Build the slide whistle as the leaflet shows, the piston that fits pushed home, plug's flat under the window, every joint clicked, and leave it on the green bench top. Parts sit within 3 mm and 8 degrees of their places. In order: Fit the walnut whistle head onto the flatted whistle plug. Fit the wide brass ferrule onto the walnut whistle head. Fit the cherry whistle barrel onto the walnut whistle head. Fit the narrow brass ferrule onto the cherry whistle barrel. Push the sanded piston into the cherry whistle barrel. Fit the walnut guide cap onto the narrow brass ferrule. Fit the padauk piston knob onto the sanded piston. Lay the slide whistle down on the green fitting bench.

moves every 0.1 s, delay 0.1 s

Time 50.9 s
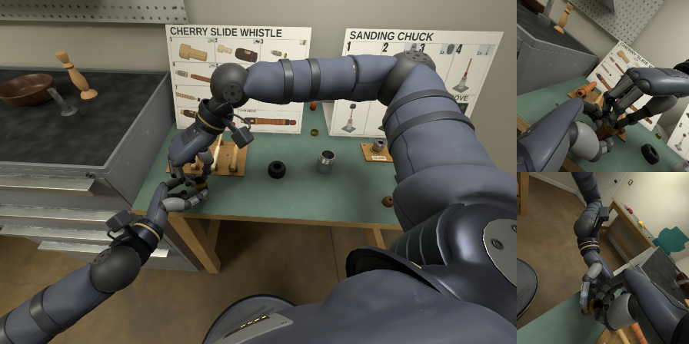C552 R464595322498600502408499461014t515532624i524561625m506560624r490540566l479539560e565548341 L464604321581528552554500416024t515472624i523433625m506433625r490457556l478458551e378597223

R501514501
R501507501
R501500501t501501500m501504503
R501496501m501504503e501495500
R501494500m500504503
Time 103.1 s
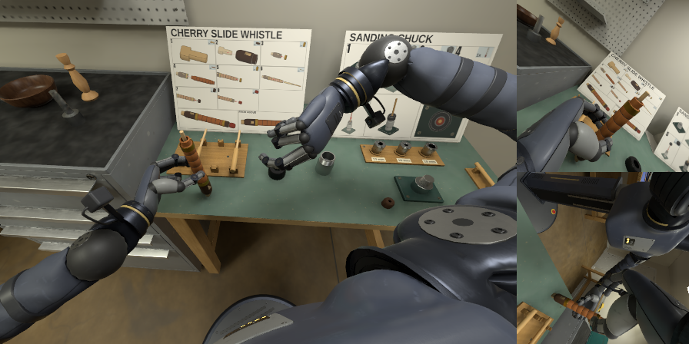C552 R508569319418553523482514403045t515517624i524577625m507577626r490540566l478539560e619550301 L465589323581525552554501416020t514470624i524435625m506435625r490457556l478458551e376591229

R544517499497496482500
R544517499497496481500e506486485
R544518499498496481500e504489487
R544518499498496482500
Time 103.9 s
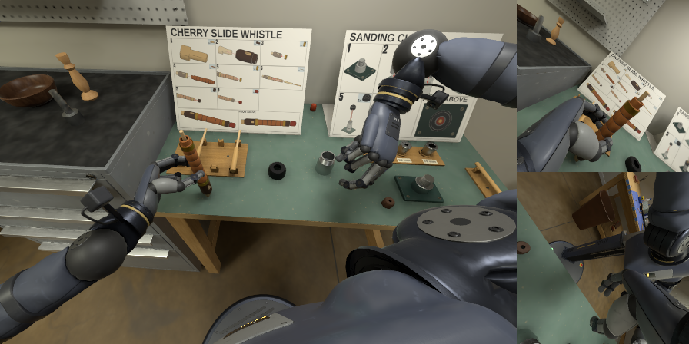C552 R547585317454588509501511401045t515517624i524577625m507577626r490540566l478539560e623535287 L465589323581525552554501416020t514470624i524435625m506435625r490457556l478458551e376591229

R543518498497496481500
R543518499497496482500
R543519499498496482500
R542519498498496482500
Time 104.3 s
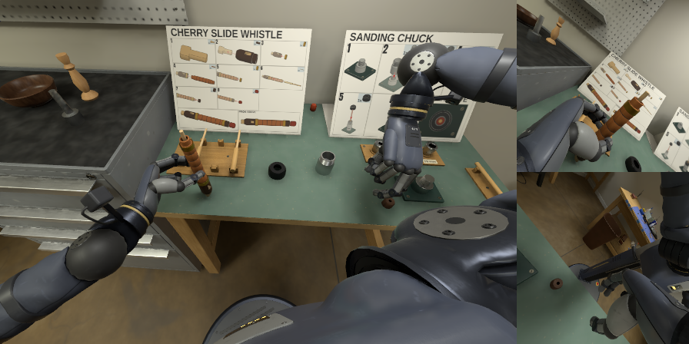C552 R567592316478597503509505401045t515517624i524577625m507577626r490540566l478539560e623530284 L465589323581525552554501416020t514470624i524435625m506435625r490457556l478458551e376591229

R539520498498496483500
R528522499498497488500
R516524500499498493500
R507520500500499496500
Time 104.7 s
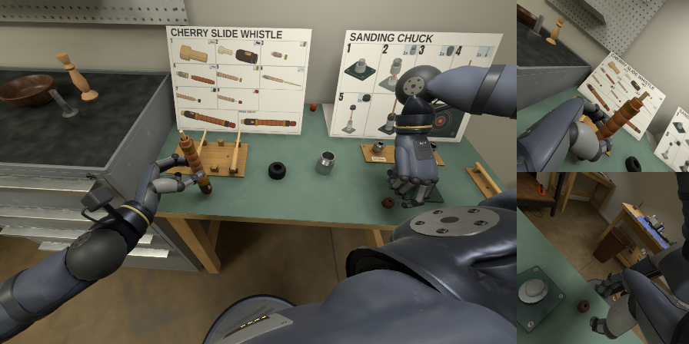C552 R581601315498600500514500401045t515517624i524577625m507577626r490540566l478539560e623528284 L465589323581525552554501416020t514470624i524435625m506435625r490457556l478458551e376591229

R502514500
R500507499
hold
Lm500506498
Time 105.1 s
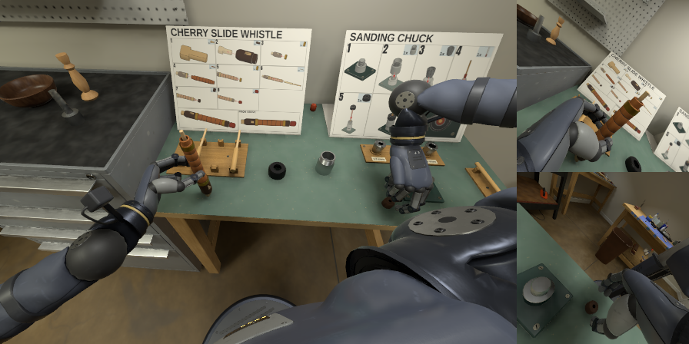C552 R582607315500600500515500401045t515517624i524577625m507577626r490540566l478539560e622530286 L465589323581525552554501416020t514470624i524435625m506435625r490457556l478458551e376591229

hold
hold
R500506501t500509500i500492500m500491500 Lt501492499
R501511501t500513500i500488500m500488500
R501514501t500512500i500488500m500488500
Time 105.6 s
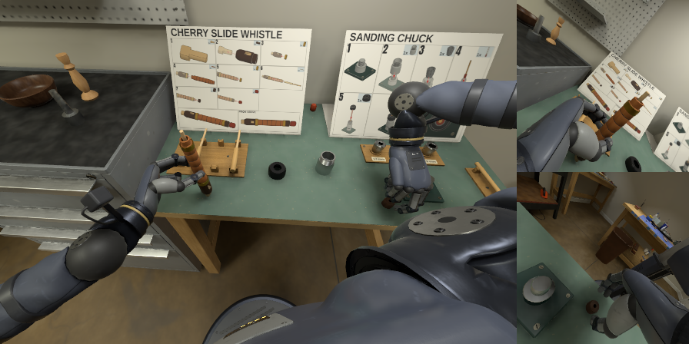C552 R583608316500600500515500401037t515521624i524573625m507572626r490540566l478539560e623530287 L465589323581525552554501416020t514471624i524436625m507435625r490457556l478458551e376591229

R500514500t500502499i499499499m499498499
R500511500t501506498i499497499m499496498r500500498l501500498
R500507500t500498500i500499500m500499500r500501500l501500500
Rt500503500i500496500m500497500r500500499l500500499
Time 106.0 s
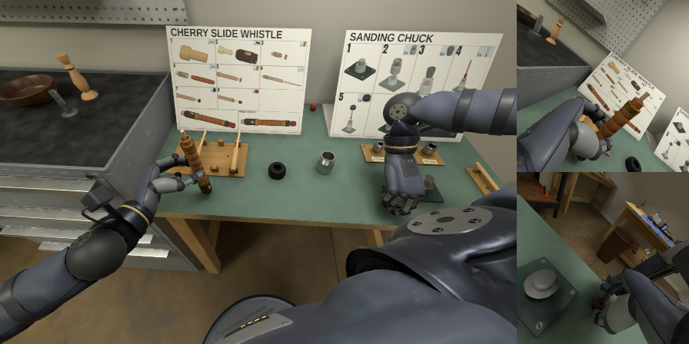C552 R583613316500600500515500401020t515530623i523566625m506564624r490540565l479539559e622532288 L465589323581525552554501416020t515471624i524436625m507436625r490457556l478458551e376591229

Rt500506499i500496499m500496499r500500498l500501498
R500501500t501511497i499495499m500495498r500500497l501500497
Rr500500497l501501497
Rm500495499r500500497
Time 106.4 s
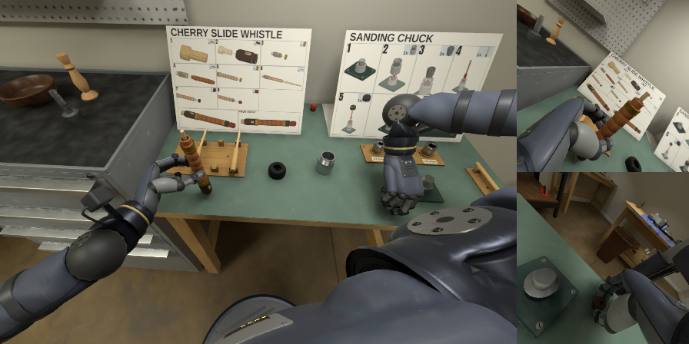C552 R583614316500600500515500401019t515530623i524564625m506563625r490540563l479539557e622532289 L465589323581525552554501416020t515471624i524436625m507436625r490457556l478458551e376591229

Rt501509498r500500497l500500498
Rr500500497l500500498
Rr500500497l500500498
R500498500
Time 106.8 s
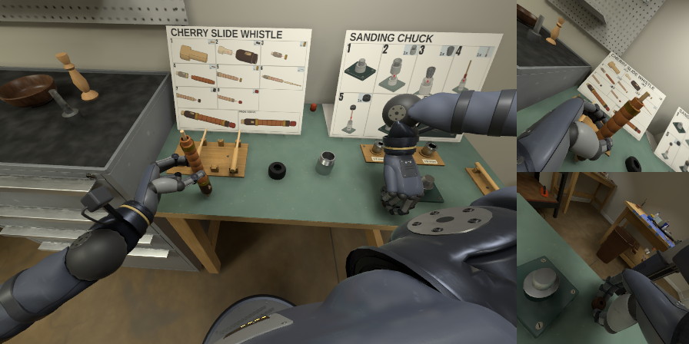C552 R583614316500600500515500401019t515530624i523564625m506563625r490540560l479540554e622532289 L465589323581525552554501416020t515471624i524436625m507436625r490457556l478458551e376591229

R498487500500501500500r500501498l500501498
R494475500500503500500
R481472501500508500500
R468475501500514500500r499501499l500501499
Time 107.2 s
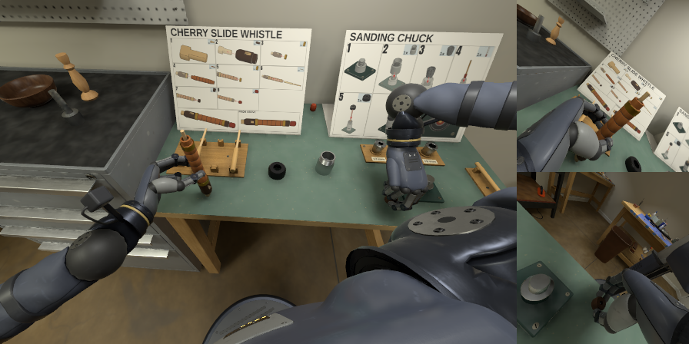C552 R581607316500600500511500401019t516530624i523564625m506563625r491541557l479541552e622531287 L465589323581525552554501416020t515471625i524436625m507436625r490457556l478458551e376591229

R460478502500518501500
R458479502500519501500
R457480502500519501500r500501499
R457480501500519501500
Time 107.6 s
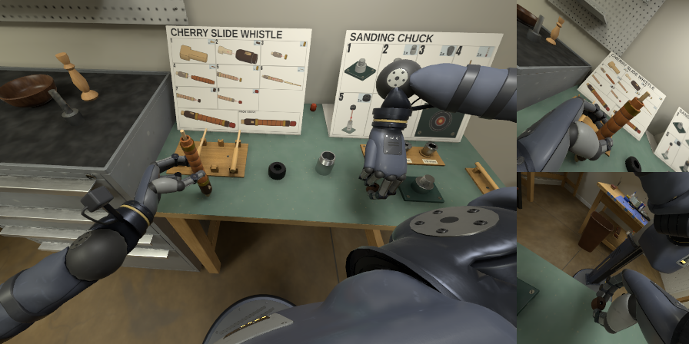C552 R564597317500600500485500401018t516530624i523564625m506563625r490542557l478542551e622537291 L465589323581525552554501416020t515471625i524436625m507436625r490457556l478458551e376591229

R457480501501519501500
R457480502501519501500
R457480502500519500500
R457480502500519500500
